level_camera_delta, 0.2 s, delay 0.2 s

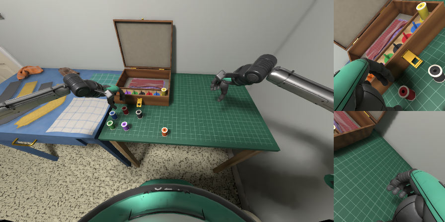R 239 373 395, 0 100 1, -14 -1 99, 60, tips 15 9 124, 21 84 125, 4 85 126, -13 85 122, -28 87 110. L -254 436 393, -1 100 1, -32 1 -95, 46, tips 15 -16 125, 24 -77 126, 7 -78 125, -10 -40 66, -22 -39 59. Base. Head 0 48. Camera 547, 0 79 61, 100 0 0

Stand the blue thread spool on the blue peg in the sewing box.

R500500500500500500499i500500500m500500500r500500500 L454528482499506500501t500500500i500500500m500500500r500500500l500500500
